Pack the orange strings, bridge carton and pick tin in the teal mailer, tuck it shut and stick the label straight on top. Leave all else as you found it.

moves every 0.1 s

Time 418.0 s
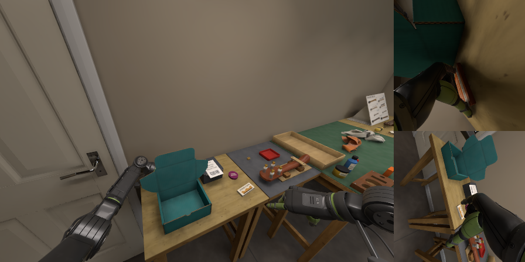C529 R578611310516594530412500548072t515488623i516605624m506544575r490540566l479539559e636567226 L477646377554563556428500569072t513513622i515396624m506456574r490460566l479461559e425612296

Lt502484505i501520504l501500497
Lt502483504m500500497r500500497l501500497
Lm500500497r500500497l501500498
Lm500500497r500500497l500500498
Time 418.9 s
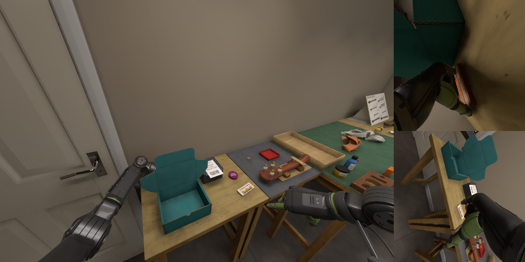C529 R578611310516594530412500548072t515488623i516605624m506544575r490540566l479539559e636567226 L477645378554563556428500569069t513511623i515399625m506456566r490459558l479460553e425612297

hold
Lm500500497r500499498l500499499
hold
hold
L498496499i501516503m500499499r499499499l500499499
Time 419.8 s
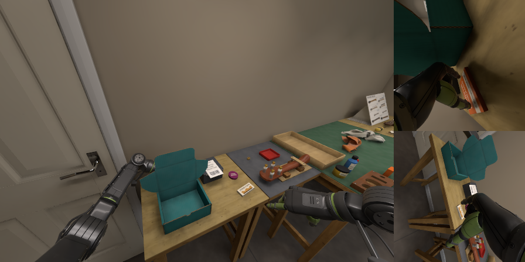C529 R578611310516594530412500548072t515488623i516605624m506544575r490540566l479539559e636567226 L474642377551565557427498568048t514498626i516414628m506455562r489458556l478458551e421611295

L461483490498494511500t501496501
L457487487498494511500t500509498i499483499m500502512r500503510l501503509
L472492490498496507500
L490497496
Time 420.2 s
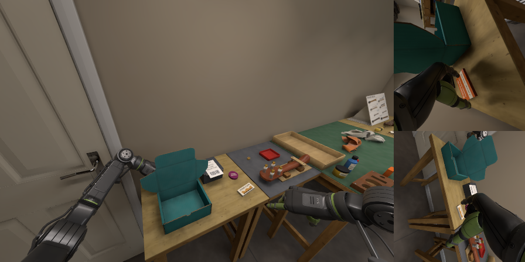C529 R578611310516594530412500548072t515488623i516605624m506544575r490540566l479539559e636567226 L458636373535573558422489562049t515497626i515410627m506457568r490459561l478460555e411608291

Li500497499m500499503r500500502l500500502
L501499500r500500501
hold
hold
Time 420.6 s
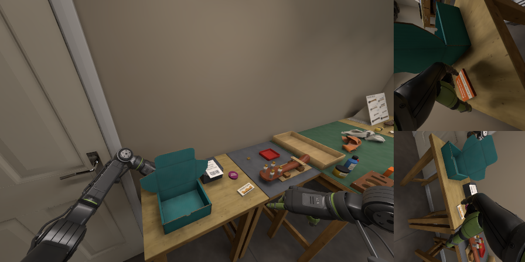C529 R578611310516594530412500548072t515488623i516605624m506544575r490540566l479539559e636567226 L457636373535574558422489561059t515503625i515403626m506456574r490460566l478461559e411608291

Lt500503500i503497500
Lt499509498i504493499
Lt498510497
Lt498511496i504493498
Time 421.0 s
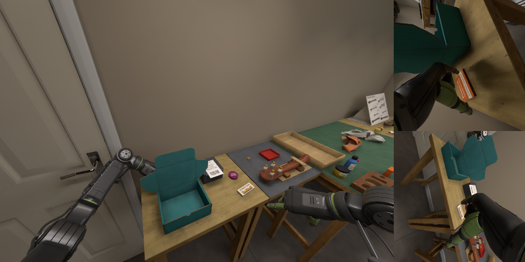C529 R578611310516594530412500548072t515488623i516605624m506544575r490540566l479539559e636567226 L457636373535574558422489561069t514511623i519397625m506456574r490460566l478461559e411608291

Lt499508497i503494498
Li503494498
Li501494497
Li501494497
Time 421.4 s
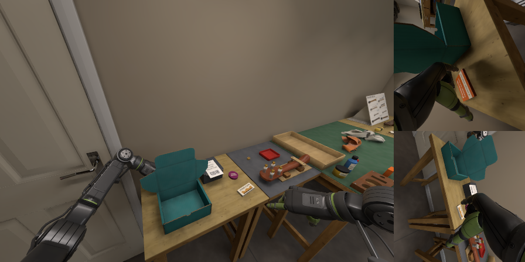C529 R578611310516594530412500548072t515488623i516605624m506544575r490540566l479539559e636567226 L457636373535574558422489561081t513519620i522390622m506456574r490460566l478461559e411608291

hold
Li500501500
hold
hold
L506501501499499498500i500503501
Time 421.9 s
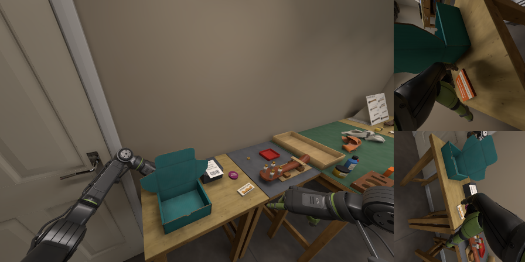C529 R578611310516594530412500548072t515488623i516605624m506544575r490540566l479539559e636567226 L457636373535574558422489561081t513519620i522389621m506456574r490460566l478461559e411608291

L512504504498499496500
L517507507498499496500i500503501
L520510508498499495500
L519512507498498495500i500502501
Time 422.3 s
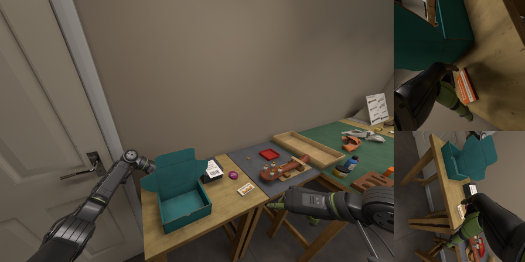C529 R578611310516594530412500548072t515488623i516605624m506544575r490540566l479539559e636567226 L464639376538574556421496561079t513519620i522392622m506456574r490460566l478461559e416609294

L516513505498498496500
L510511503
L505508501i500499500
L502504496
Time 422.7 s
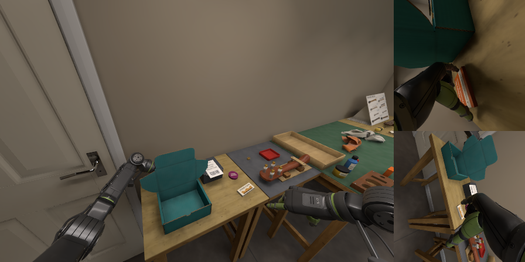C529 R578611310516594530412500548072t515488623i516605624m506544575r490540566l479539559e636567226 L469644378540573555419500559079t513519620i522393623m506456574r490460566l478461559e421611295

L501502490
L501501487i500498499
L501500486i501498499
L501500487i502498500
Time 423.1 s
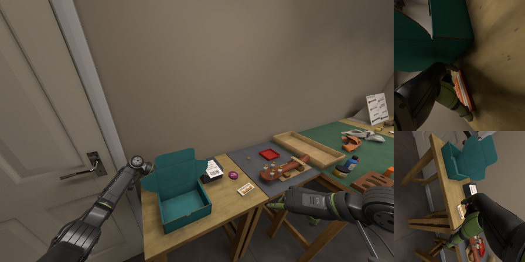C529 R578611310516594530412500548072t515488623i516605624m506544575r490540566l479539559e636567226 L470645373540573555419500559080t513519620i521391622m506456574r490460566l478461559e419613292

L501500489500500499500i503501501
L501499496i503503501
L502500504i503497499
L505500511
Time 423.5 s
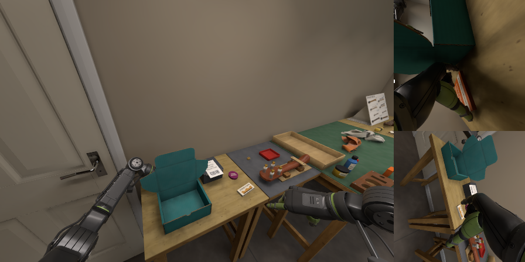C529 R578611310516594530412500548072t515488623i516605624m506544575r490540566l479539559e636567226 L471644371541573555419501559080t513519620i523391623m506456574r490460566l478461559e418614291

L507500515i501498499
L507499515i500496498
L504499512i498496498
L502499506501500501500i496499499
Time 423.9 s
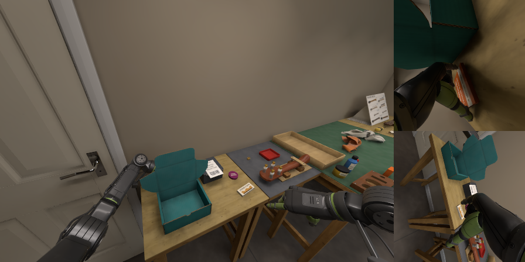C529 R578611310516594530412500548072t515488623i516605624m506544575r490540566l479539559e636567226 L473645378541573555420501559084t513519620i523383619m506456574r490460566l478461559e423611296

hold
Li499502501
Li501503501
hold
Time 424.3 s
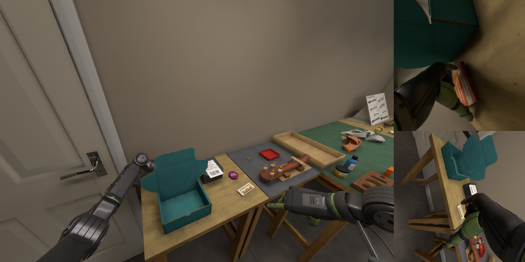C529 R578611310516594530412500548072t515488623i516605624m506544575r490540566l479539559e636567226 L474645378540573555420500559082t513519620i521387621m506456574r490460566l478461559e424611296

Li501501501
L499499499499503500500i501503501
L498499498499508501500i501503501
L498499498499510501500i501502501
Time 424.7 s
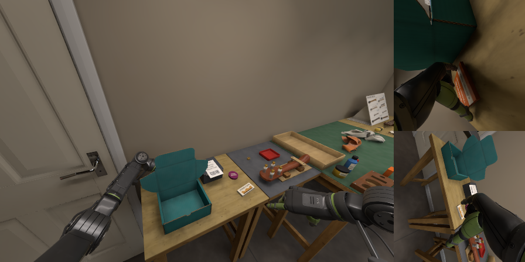C529 R578611310516594530412500548072t515488623i516605624m506544575r490540566l479539559e636567226 L474645378543574552423500564081t513519620i521389621m506456574r490460566l478461559e425609298

L498502498499507500500i502503501
L499502498500504500500
Li504503501
Li504503501
L499502499500500501500
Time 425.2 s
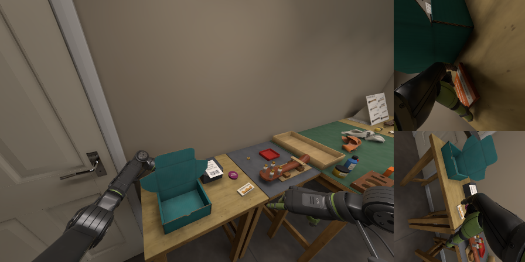C529 R578611310516594530412500548072t515488623i516605624m506544575r490540566l479539559e636567226 L474645378547574548428501569080t513519620i521390622m506456574r490460566l478461559e426607301

hold
hold
L498502499500500501500t502489504i494512504
hold
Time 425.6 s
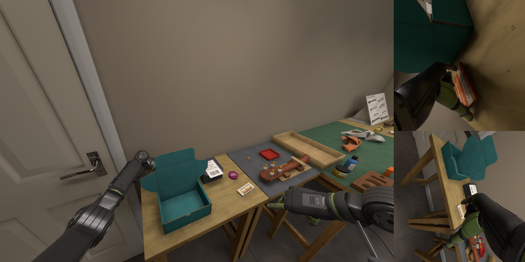C529 R578611310516594530412500548072t515488623i516605624m506544575r490540566l479539559e636567226 L474645378547574548428502569078t513517621i520391622m506456574r490460566l478461559e426607301

L499501499500500500500
Lt501498501i499507502
Lt501492502i500511502m500500499r500499499l501500499
Lt502486504i501516503m500500497r500500497l501500497
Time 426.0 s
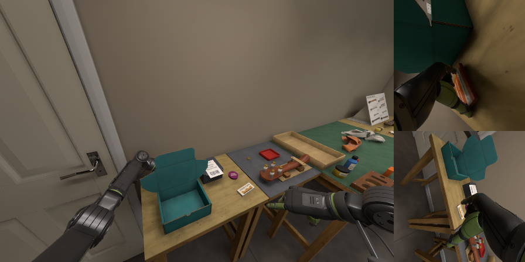C529 R578611310516594530412500548072t515488623i516605624m506544575r490540566l479539559e636567226 L474645377547574548428502569070t514513623i515399625m506456574r490460566l478461559e426607301

Lt501481505i501518503
Lm500500497r500500497
Lm500500497r500500497l501500498
Lt501483504m500500497l501499498
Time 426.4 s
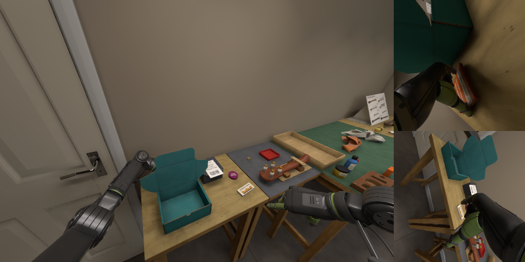C529 R578611310516594530412500548072t515488623i516605624m506544575r490540566l479539559e636567226 L474645378547574548428501569069t513511623i515399625m506456570r490460562l479461556e426607301

Lm500500497r500500497l501499498
L499500499m500500497r500500497l500500498
hold
Lm500500497r500499497l500500498
hold
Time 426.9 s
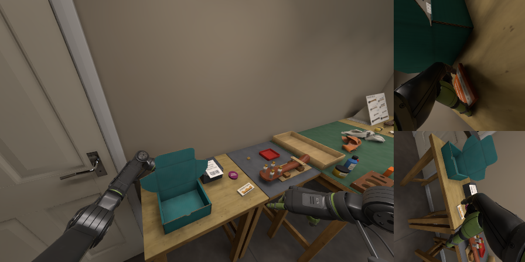C529 R578611310516594530412500548072t515488623i516605624m506544575r490540566l479539559e636567226 L473645378547574548428501569068t513511623i515399625m506456565r490460558l479460553e426607301

L499497499
L499494499m500499498r500499499l500499499
L499490500
L500486499
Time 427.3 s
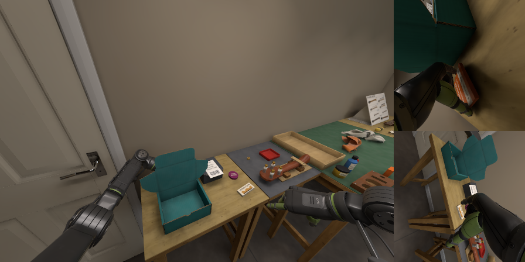C529 R578611310516594530412500548072t515488623i516605624m506544575r490540566l479539559e636567226 L473643377547574548428501569069t514511623i515400625m506455563r490459557l478459551e426606301

L500486499t499483504r499499499l500499499
L500488499
hold
hold
